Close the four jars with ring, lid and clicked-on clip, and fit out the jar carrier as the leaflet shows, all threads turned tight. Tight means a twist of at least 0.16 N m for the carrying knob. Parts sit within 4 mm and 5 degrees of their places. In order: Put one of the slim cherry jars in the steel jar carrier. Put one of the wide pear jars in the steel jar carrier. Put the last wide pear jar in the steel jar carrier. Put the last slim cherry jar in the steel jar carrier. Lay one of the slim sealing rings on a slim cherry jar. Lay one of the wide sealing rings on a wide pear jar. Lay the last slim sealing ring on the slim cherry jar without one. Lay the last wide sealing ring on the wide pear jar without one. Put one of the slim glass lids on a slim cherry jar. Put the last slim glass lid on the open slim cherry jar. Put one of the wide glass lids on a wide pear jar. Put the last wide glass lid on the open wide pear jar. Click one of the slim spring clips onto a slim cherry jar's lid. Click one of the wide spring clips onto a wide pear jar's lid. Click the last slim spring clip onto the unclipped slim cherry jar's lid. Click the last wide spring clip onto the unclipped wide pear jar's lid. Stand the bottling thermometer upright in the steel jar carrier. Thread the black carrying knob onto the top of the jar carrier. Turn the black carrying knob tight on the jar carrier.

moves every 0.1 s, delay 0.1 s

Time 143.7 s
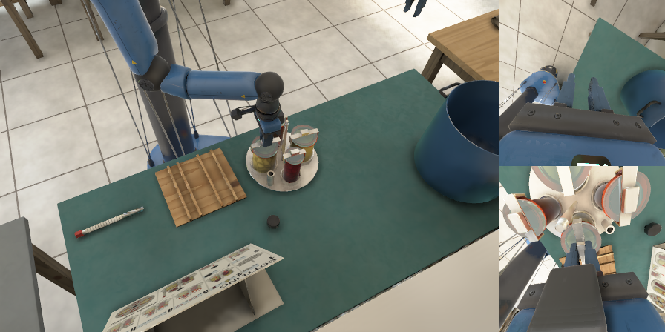C557 R512717420500600501531501405015e434664436 L637680529500600500566500425028e557626529

R500492500
hold
hold
hold
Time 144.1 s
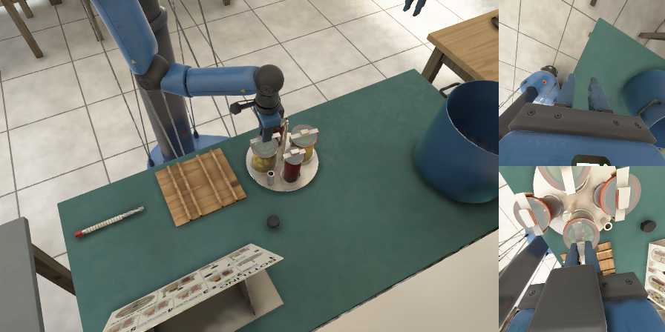C557 R512713420500600500531501405015e435664436 L637680530500600500566500425028e557626529

R500502501500499500500
R500506501
R500511501
R500515500501500500500
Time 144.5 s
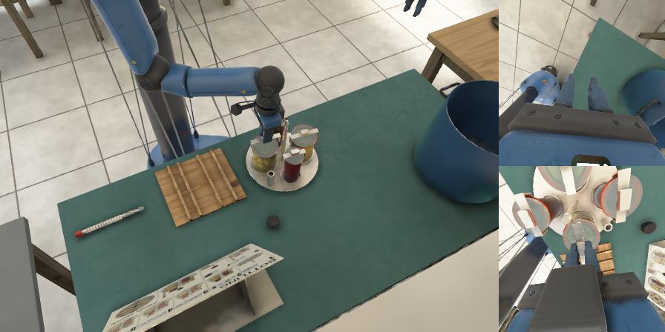C557 R512715420500600501532501405015e435664436 L637680529500600500566500425028e557626529

R500515500
R500514500500500500500
R500511500
R500508500
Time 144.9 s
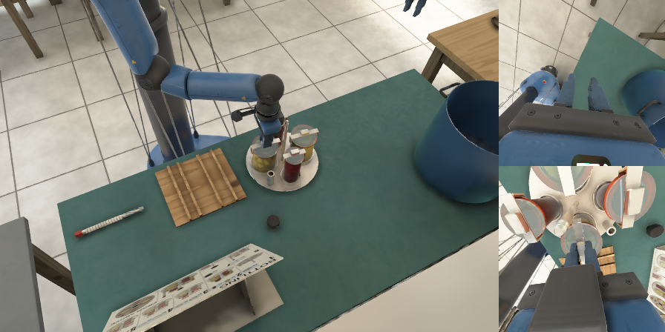C557 R512721420499600501532502405015e435664436 L637680529500600500566500425028e557626529

R499510500
R500512499
hold
R500512498
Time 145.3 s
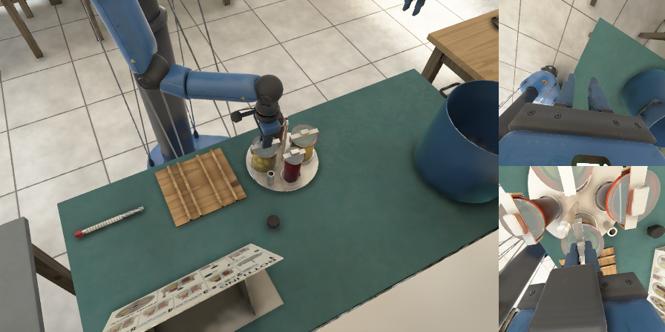C557 R512722420500600501532501405015e435664436 L636680530500600500566500425028e557626529

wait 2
R500509498
R500506498
R500502499
R500500499500500501513
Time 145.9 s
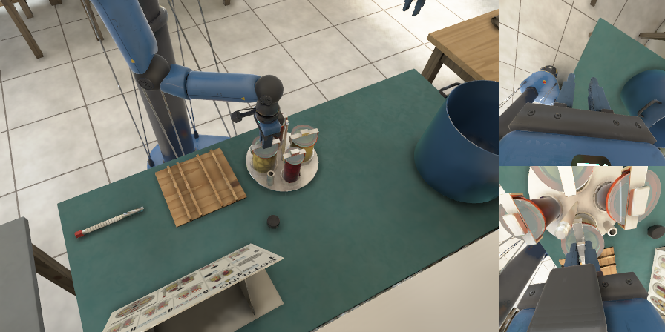C557 R512722420500600501532501405015e435664436 L636680530500600500566500425028e557626529

hold
R500499499
hold
hold
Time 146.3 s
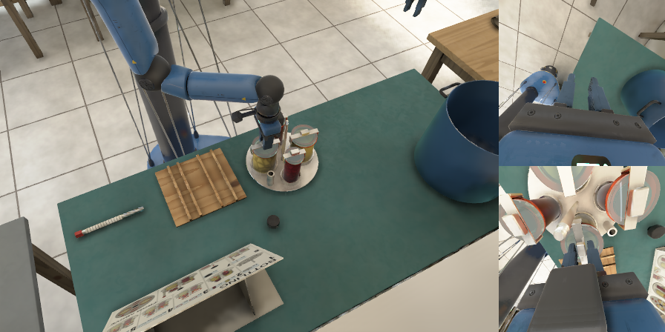C557 R512722420499600501532501405028e435664436 L637680529500600500566500425028e557626529

hold
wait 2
R500492500
R499485499500500500504
R497481497500500499500
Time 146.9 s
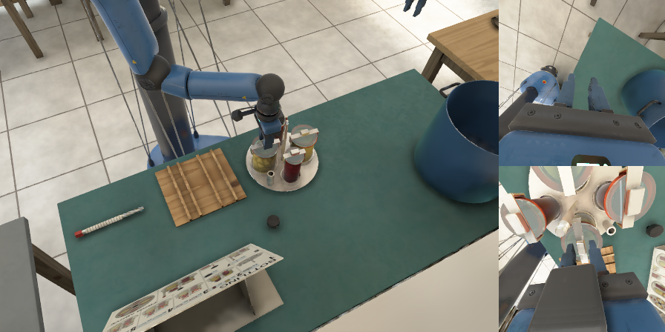C557 R512719420499600501532501405028e435664436 L637680529500600500566500425028e557626529

R492481495
R481486487501500498500
R470492479501499498500
R462498474501499497500
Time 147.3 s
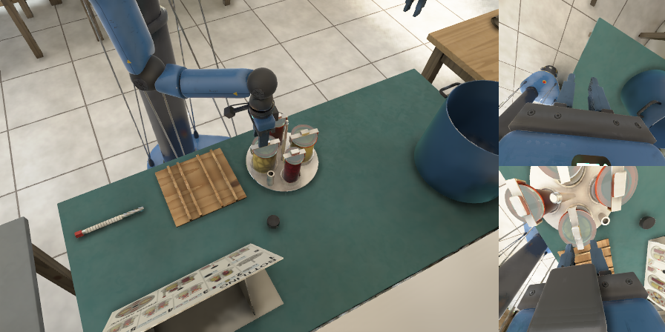C557 R506712415501600502532501405032e431665437 L637680530500600500566500425028e557626529

R459502471501499497500
R458505470501499497500
R458508470501499497500
R459510470501499496500
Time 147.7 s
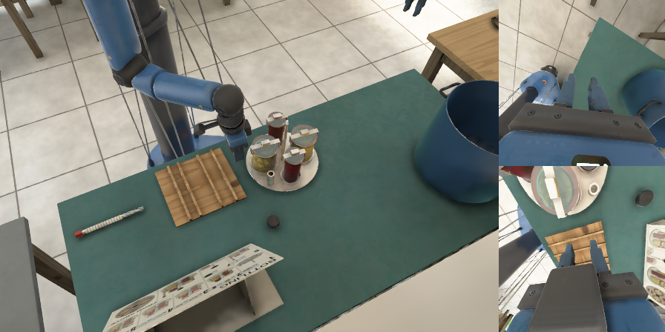C557 R488713403506600504534502406032e419665441 L637680529500600500566500425028e557626529

R459511470501499496500
R460511470501499497500
R459512470500499497500
R458512471500499496500
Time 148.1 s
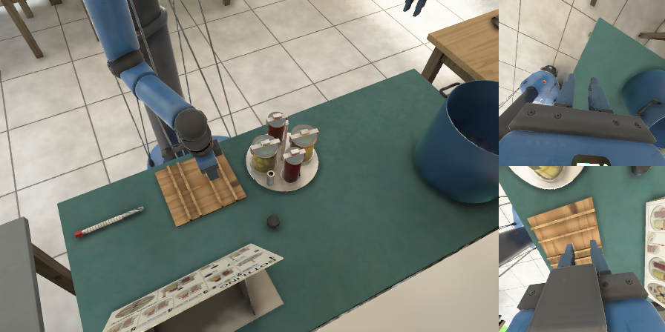C557 R471718389512599507535502407032e414665448 L637680530500600500566500425028e557626529

R457512473501499496500
R456512475501499497500
R455512478501499497500
R453511481501498496500
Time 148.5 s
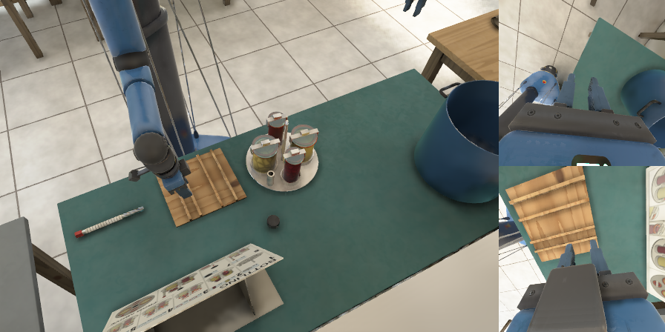C557 R451723378518598509537502407032e418665449 L637680530500600500566500425028e557626529

R451510484501498496500
R450510487501499497500
R450511488501499497500
R450512489501498496500
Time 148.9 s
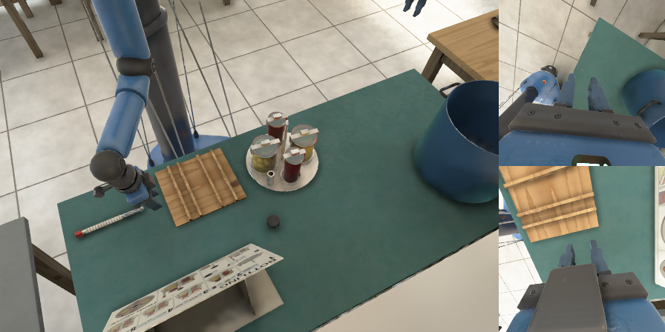C557 R430728371525596512539501408032e422665445 L637680529500600500566500425028e557626529

R450513490502498496500
R451513490502499496500
R451514490502499496500
R451515490502498496500
